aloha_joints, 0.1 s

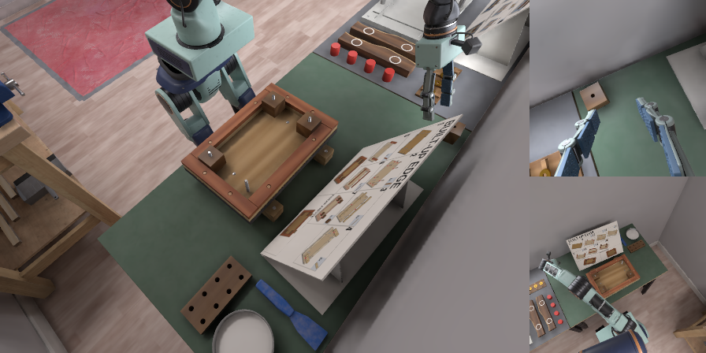R joints -24 47 -1 76 -23 37 48, 705 211 116, 44 -8 -89, -16 -99 1, 64. Torso joints 389. Base. Camera 734 -465 706, -35 34 -87, 75 66 -5
[-0.414, 0.814, -0.021, 1.325, -0.403, 0.646, 0.844, 0.46, 0.389, 0.000, 0.000, 0.000]

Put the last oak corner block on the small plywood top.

[-0.352, 0.929, 0.066, 1.161, -0.406, 0.630, 0.662, 0.46, 0.389, 0.000, 0.000, 0.000]
